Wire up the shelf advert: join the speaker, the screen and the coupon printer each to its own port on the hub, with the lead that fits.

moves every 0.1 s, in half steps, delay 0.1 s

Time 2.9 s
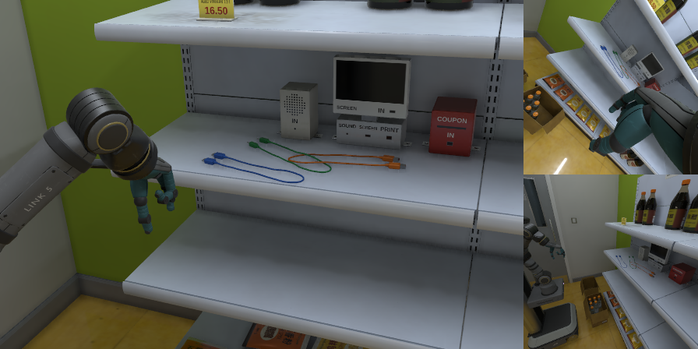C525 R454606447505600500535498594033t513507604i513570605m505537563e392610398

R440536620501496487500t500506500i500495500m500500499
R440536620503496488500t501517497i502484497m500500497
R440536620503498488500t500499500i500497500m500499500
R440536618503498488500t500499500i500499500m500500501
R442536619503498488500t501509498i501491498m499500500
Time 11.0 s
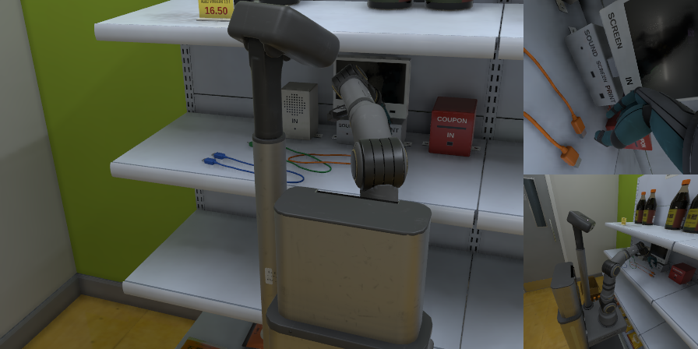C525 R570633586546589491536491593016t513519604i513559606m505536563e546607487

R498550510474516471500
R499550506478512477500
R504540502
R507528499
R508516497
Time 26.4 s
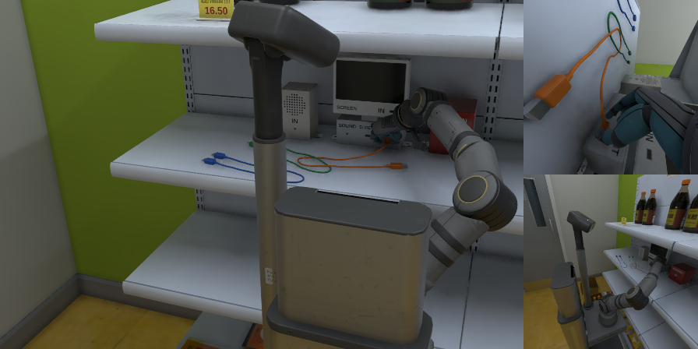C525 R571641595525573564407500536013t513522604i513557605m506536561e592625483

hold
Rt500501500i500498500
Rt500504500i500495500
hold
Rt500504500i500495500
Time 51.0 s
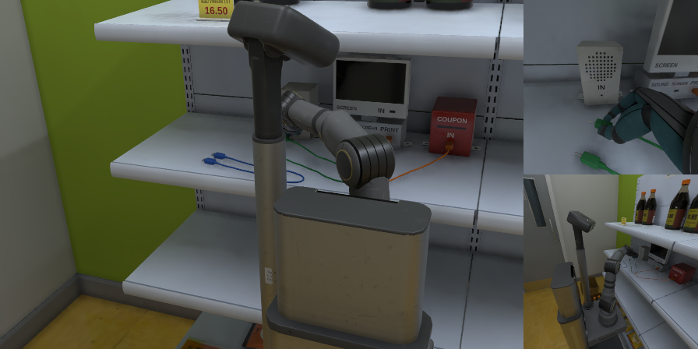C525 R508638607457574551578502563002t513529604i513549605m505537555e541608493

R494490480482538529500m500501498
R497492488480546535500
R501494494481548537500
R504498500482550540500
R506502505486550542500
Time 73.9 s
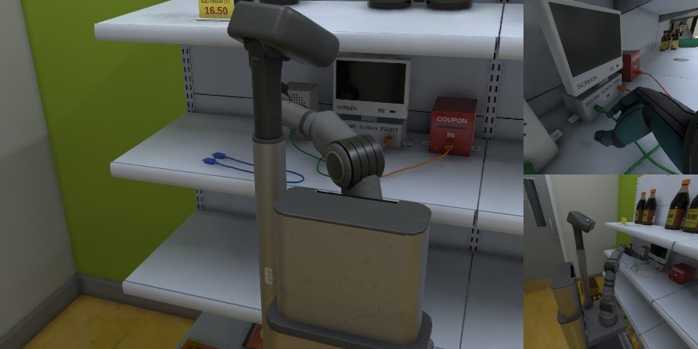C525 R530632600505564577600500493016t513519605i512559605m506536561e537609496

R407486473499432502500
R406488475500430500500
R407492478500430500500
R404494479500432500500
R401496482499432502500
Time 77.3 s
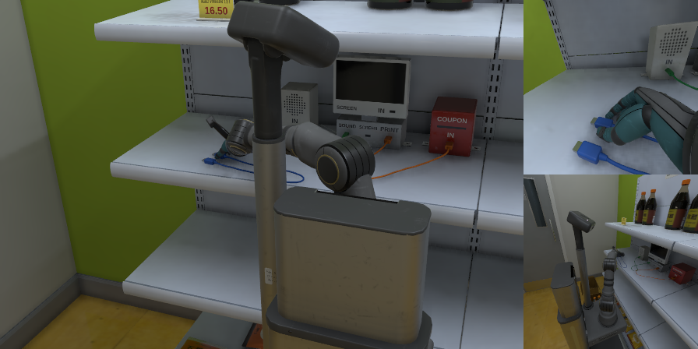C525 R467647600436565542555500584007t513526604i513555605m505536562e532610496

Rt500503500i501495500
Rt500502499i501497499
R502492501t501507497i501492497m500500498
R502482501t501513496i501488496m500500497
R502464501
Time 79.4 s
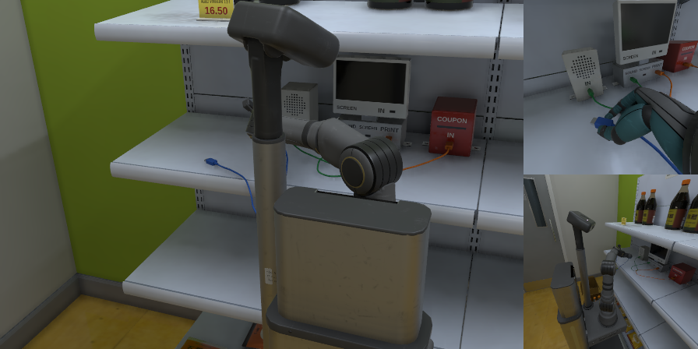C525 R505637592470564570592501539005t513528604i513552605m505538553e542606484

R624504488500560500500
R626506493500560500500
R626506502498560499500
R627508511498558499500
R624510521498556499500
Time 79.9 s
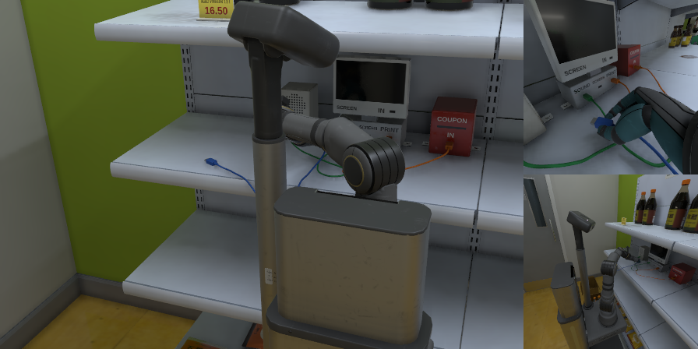C525 R533638590503565576600501495005t513528604i513552605m505538553e543606485

R610512534500546500500
R589512542500534500500
R560510542500520500500
R535506533
R518502519
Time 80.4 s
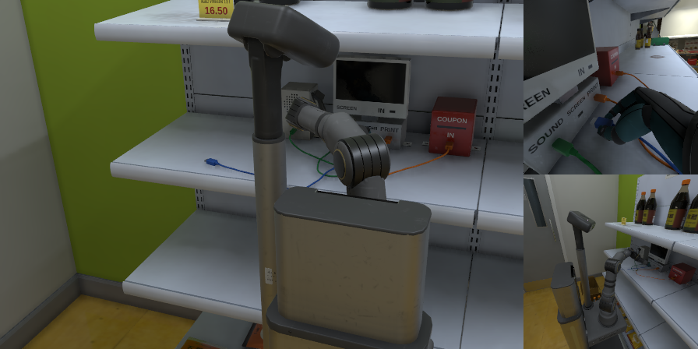C525 R556640597527565571593501463005t513528604i513552605m505538553e539609496

hold
hold
R502500501
hold
hold
hold
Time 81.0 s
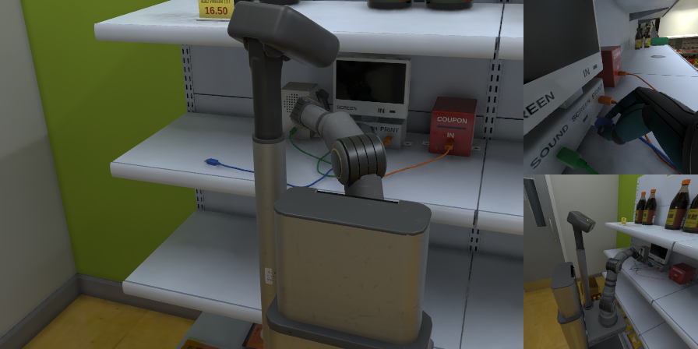C525 R558641600528565571593501462005t513528604i513552605m505538553e539610499

R500498500
hold
hold
R500500500
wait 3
R504496502t502512496
R505496504
R506496507
R507498510
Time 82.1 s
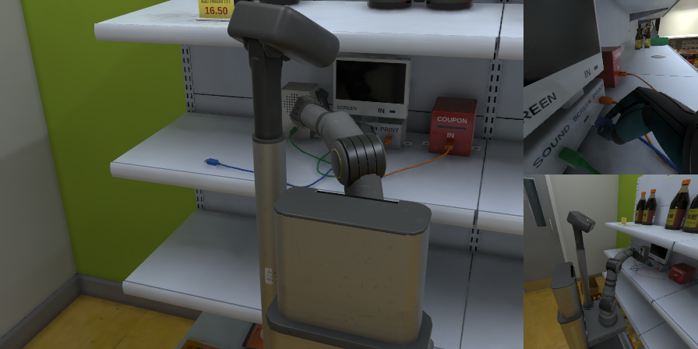C525 R558640600528565570593501462005t514528604i513552605m505538553e539610499

R507498510
R507500510
R507500510e490504507
R507500510
R505498509
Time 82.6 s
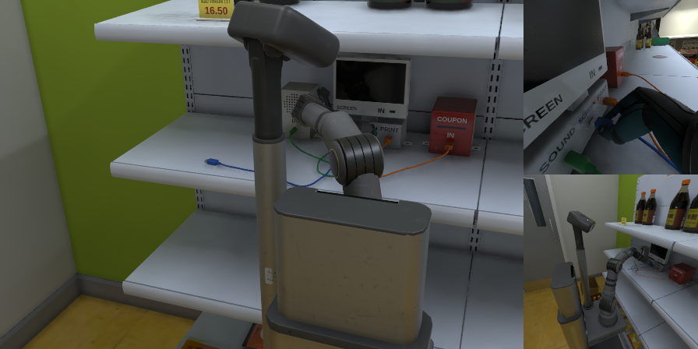C525 R559640602528565570593501462005t514528604i513552605m505538553e538610501

R505498509
hold
hold
hold
Rt502515495i502485494
R503504508500504500500t504525489i505475488
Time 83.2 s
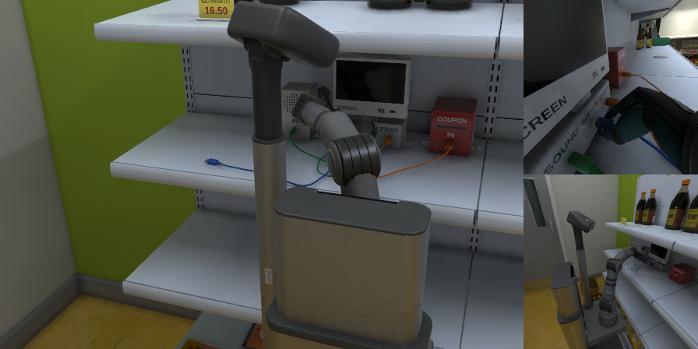C525 R559640603528565570593501462005t513528604i513552605m505538553e537611502

R501504512500508500500t504530485i506470484
R502504514500510500500
R504504515500508500500t505530485
R505506518500506500500
R507506519500504500500
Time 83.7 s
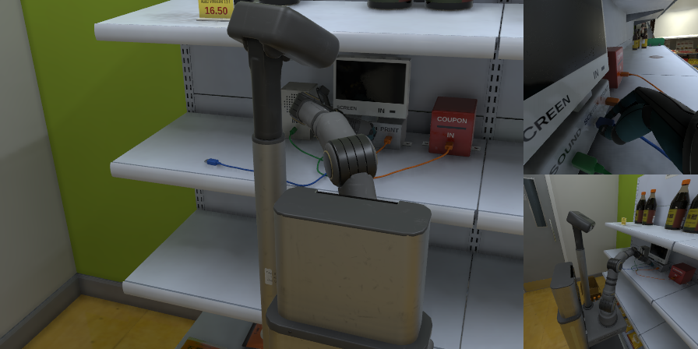C525 R559640604532565569591501458003t512529604i513552605m505538553e535613505

R508504521
R508504521
R505504518502502501500
R503508517
R504506515t506528485i506469483
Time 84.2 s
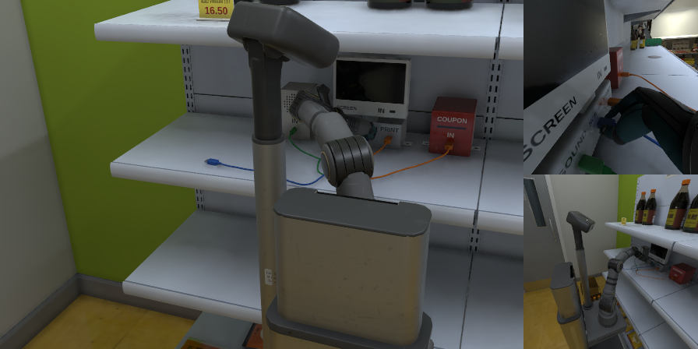C525 R560640606533565568589501455003t510530603i513553605m505538553e535614508

R505504513500498500500
R505504509500494500500
R504504502500492500500
R503504497500492500500
R502502495500492500500
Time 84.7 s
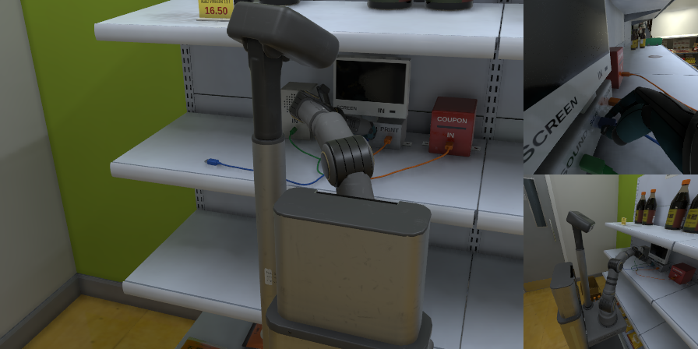C525 R560640606532565569590501456002t510531603i513553605m505538553e535614507

R501502492500494500500
hold
R501500494
R502500496499498502500
hold
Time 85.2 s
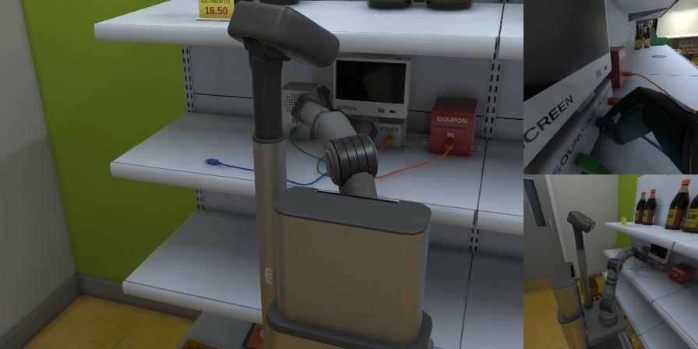C525 R560640605530565570592501460003t512530603i514553605m505538553e536612504

hold
Rt503522490i504476489
Rt501508497i501491497
R501498498t500499500i500501500
Rt500499500
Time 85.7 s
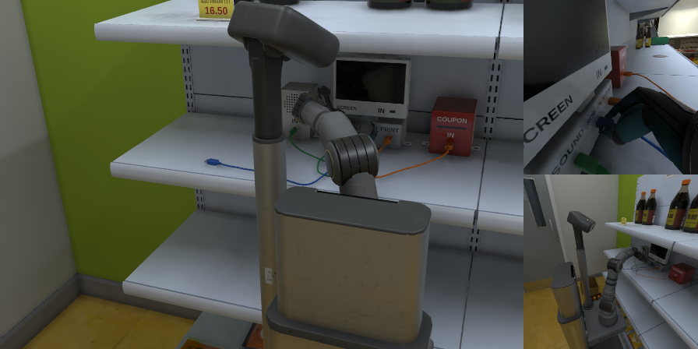C525 R560640605529565570592502461004t512529603i513553605m505538553e536612504

Rt500499500i501502500
R502498496t500498500i500502500
R501492494t500493500i500505500m500500501
R496486489t500491500i499505500m500499505
R477478479500490500500t500494501i499503500m500498506
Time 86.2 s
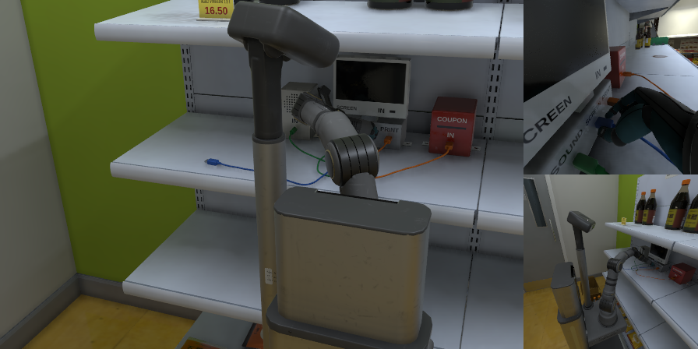C525 R560640604529565570592502461009t512525604i514557605m505538553e536612503

R453472468500478500500t501497501m500499506
R423468457500460500500m500500505
R400468453500448500500m500500502
R385472453500438500500m500500502
R381476458501434498500
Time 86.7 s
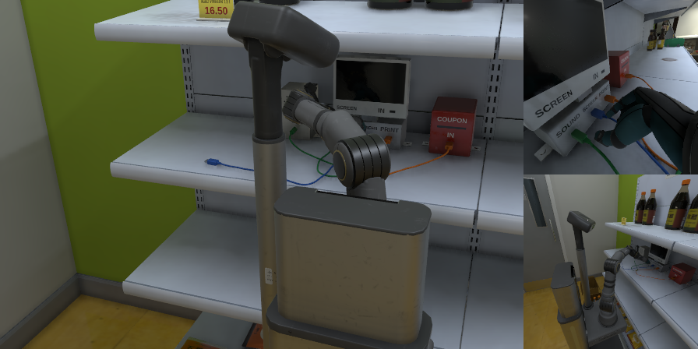C525 R547634597514565575598501480016t513519605i513560605m505536561e540608492

R379482461500432500500
R380486466500432500500
R378490469500432500500
R375492470500432500500
R373496471500432500500
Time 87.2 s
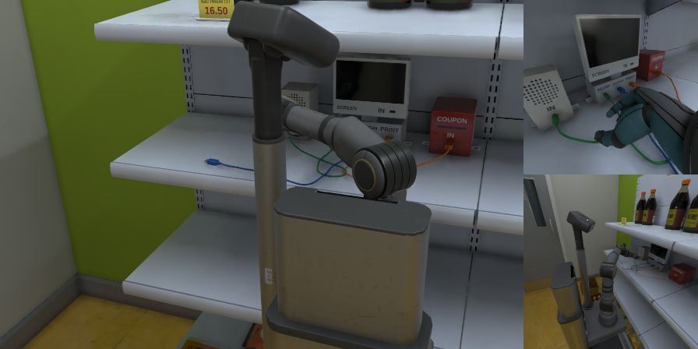C525 R519630589476565573595500531016t513519605i513560605m505536562e547606479

R373498471499434502500
R370504472499436502500
R367506473499438502500
R379510476500448500500
R398512478500460500500
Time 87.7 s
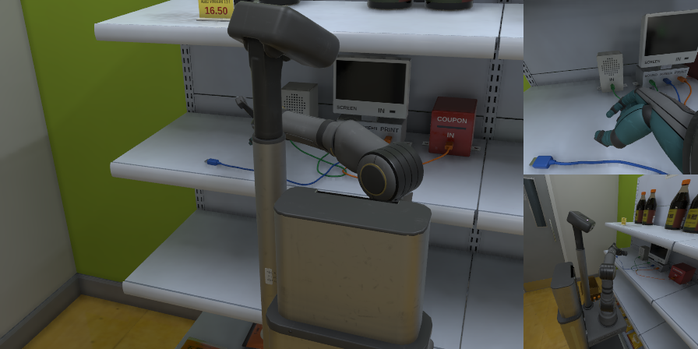C525 R488630581445565552569500573016t513519605i513560605m505536562e548606477

R428512485499474502500
R452510489499484502500
R476506496
hold
hold
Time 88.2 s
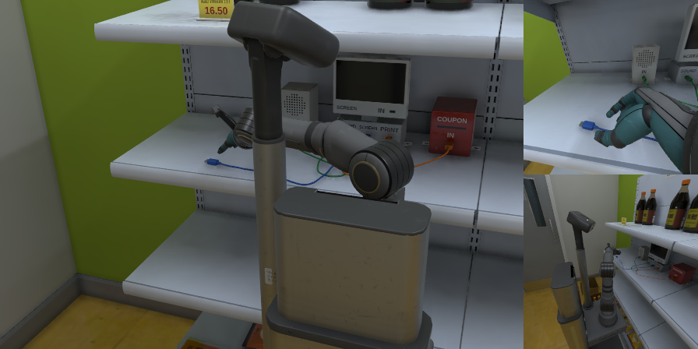C525 R472633577435565540553500585016t513519605i513560605m505536562e545606479

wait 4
R504498502
hold
hold
hold
R496506514502498501500
R487516529502496501500
R476530548502494501500
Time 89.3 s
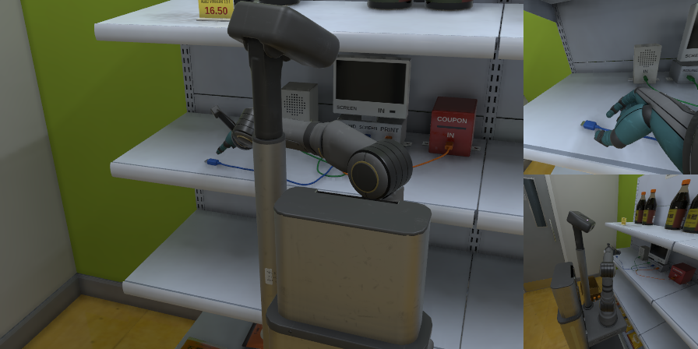C525 R471634578435564540552500585016t513519605i513560605m505536562e545606480

R470540557502494501500
R471542555502494501500
R476538544
R484532530
R488528517t500503500i500497500
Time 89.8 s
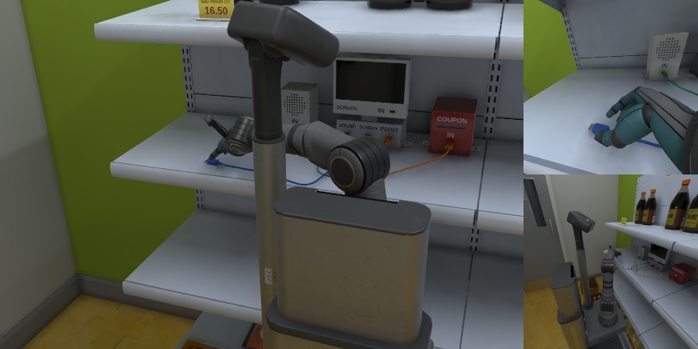C525 R464642589433564537549500587016t513519605i513560605m505536562e537607488

R495524506t500505500i500495500
R499518502t500505500i500495500
Rt500505500i500494500
Rt500504500i500494500
R503500499t500504500i500494500
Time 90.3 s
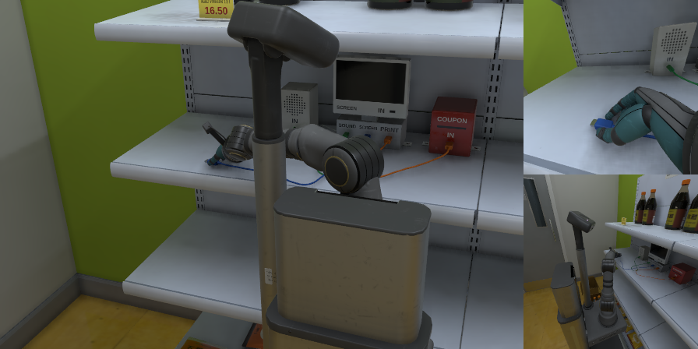C525 R463646591433564538549499587008t513525605i513554606m505536562e535608491

Ri500498500
Rt500505498i501494498
R502498501t501510497i502489496m500500498
R502492501t501513495i503486494m500500497
R502482501i502487495
R503464499t501514496m500500497
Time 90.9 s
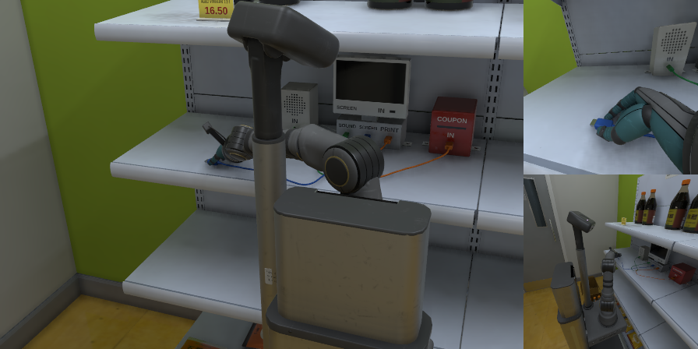C525 R463646590433564538549499587005t513526604i513551605m505536560e535608491

R503452499t501514496m500500497
R503460499
hold
Rm500500497
hold
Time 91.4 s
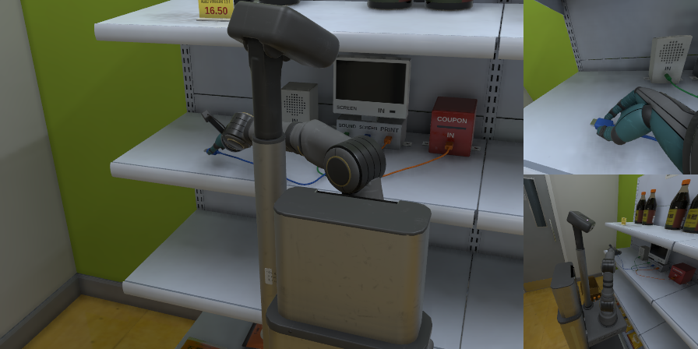C525 R463639590433564538549499587005t513527604i513551605m505536557e536608490

hold
hold
R521494498500506500500m500501499
R543488493500514500500
R578480487500528500500
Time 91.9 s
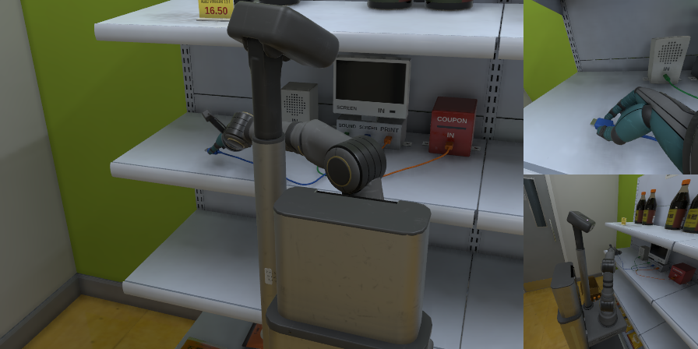C525 R465639590434564539550499587005t513527604i513551605m505537554e536608490

R605474481499538502500
R625472480499548502500
R632474478498552499500
R634476479498554499500
R633476481498556499500
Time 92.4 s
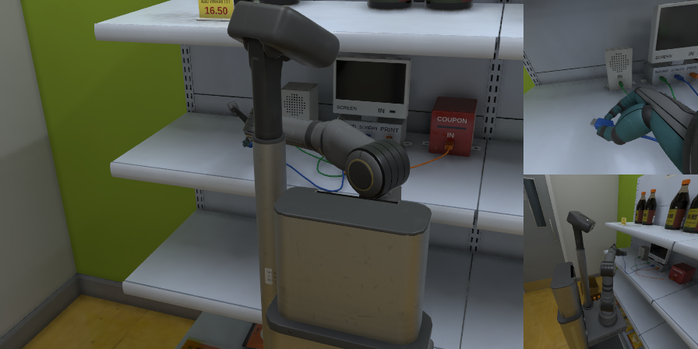C525 R489633587448564557574500567005t513527604i513551605m505537553e544606481

R634476484500556500500e527500479
R634478485500558500500
R632480489500556500500
R633480492498558499500
R631480495498556499500
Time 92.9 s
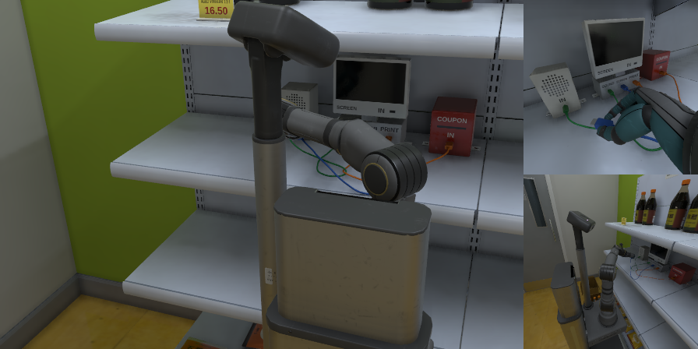C525 R519629584476564573595501531005t513527604i513551605m505537553e550606475

R634480499498558499500
R634482503500556500500
R636482510500556500500
R634482519500554500500
R630484528500552500500
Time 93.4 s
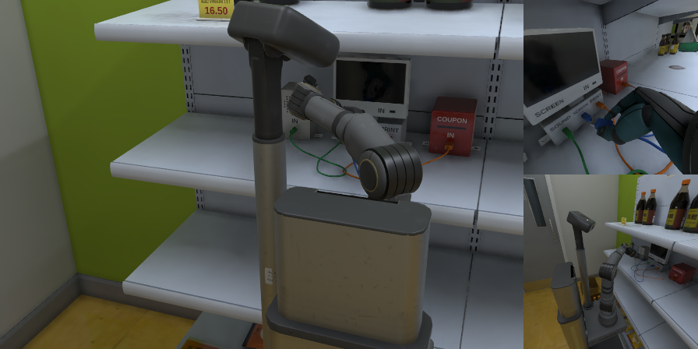C525 R549625585508564576599501488005t513527604i513551605m505537553e549606477

R614488538500542500500
R592492544500532500500
R560494542501520498500
R537496534501510498500
R517498521
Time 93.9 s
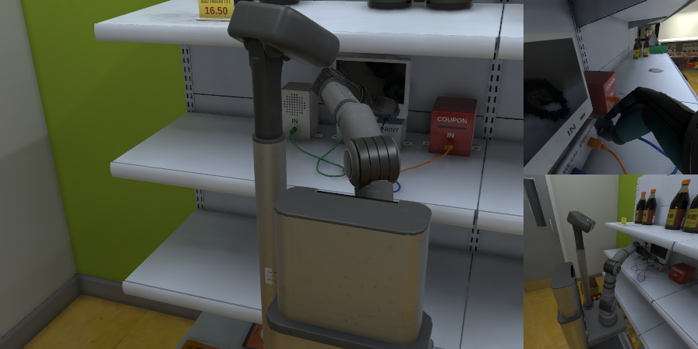C525 R571622593528564571593501462005t513527604i513551605m505537553e543607490

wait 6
R500500500
hold
hold
hold
hold
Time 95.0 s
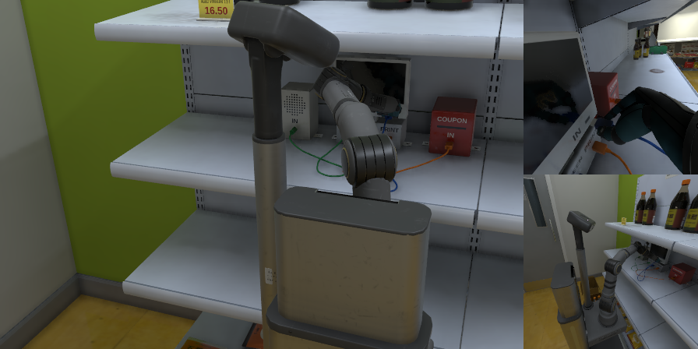C525 R572622595529564571592501462005t513527604i513551605m505537553e542608493

hold
R504500502
R506498505
R507498508
R507500510
R507500510
R507500510
R506500511
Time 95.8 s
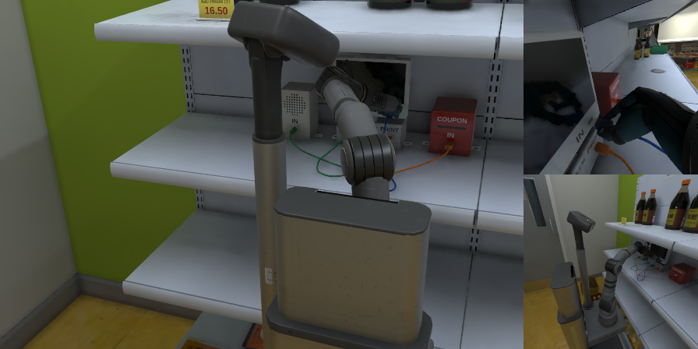C525 R573622596529564571592501462005t513527604i513551605m505537553e542608495

R505500509
R504500506
hold
hold
R501502507500502500500t504522491i503480492
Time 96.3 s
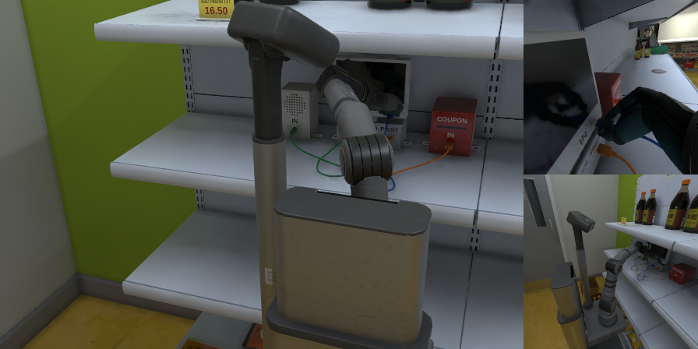C525 R573622597529564571592501462005t512527604i513551605m505537553e542609496

R501504512500506500500t506532484i506471485
R500504515500508500500i504469484
R501504518500508500500t508528485i497469482
R502504516500506500500t512528486i503468482
R503506517500506500500i505469483
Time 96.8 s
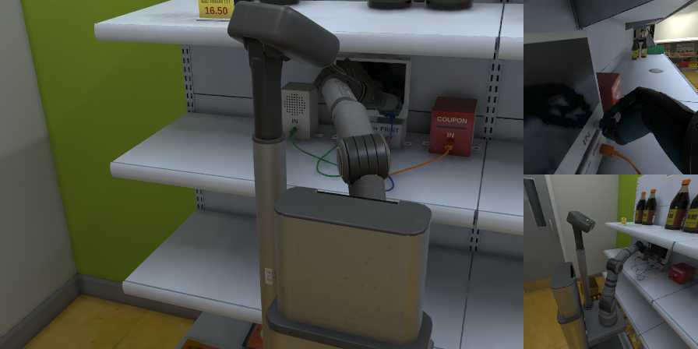C525 R573622599532564570591501458001t506531602i515552606m505537553e541610499

R504506520t515528485
R506508520
R506504516500502500500
R505506513
R503506512500502500500t514529484
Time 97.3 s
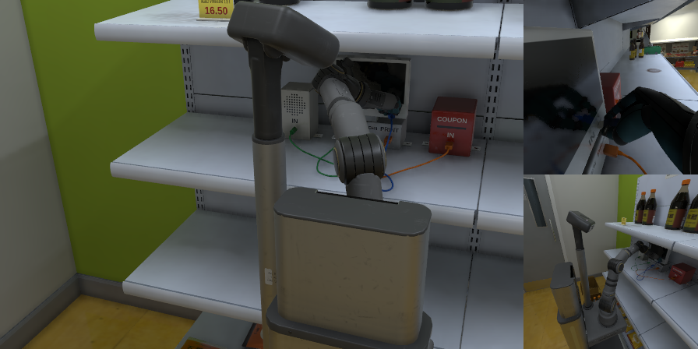C525 R574622600534564569589500455002t507530603i513552605m505537553e540611503

R503502508500500500500
R503500503500496500500
R504500502500494500500
R503502497500492500500t513529485
R503500493500494500500
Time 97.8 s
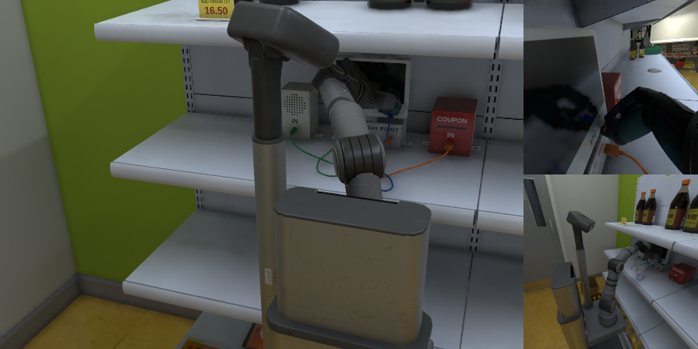C525 R574622601534564569590500456003t510530603i513552605m505537553e540611502

R503498488500494500500
R504498491500494500500
hold
Rt497527486m500501499
R502500501
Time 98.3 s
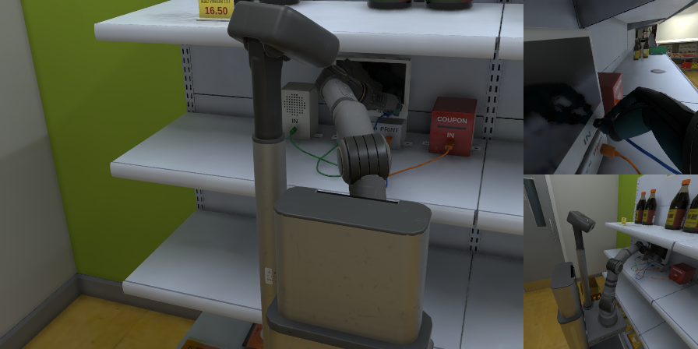C525 R574622599531564570592500460000t525532603i513551605m505537553e541609498

Rt492525487i507469483
hold
Rt491525487i507469482
hold
R501500498t488520491i505474487
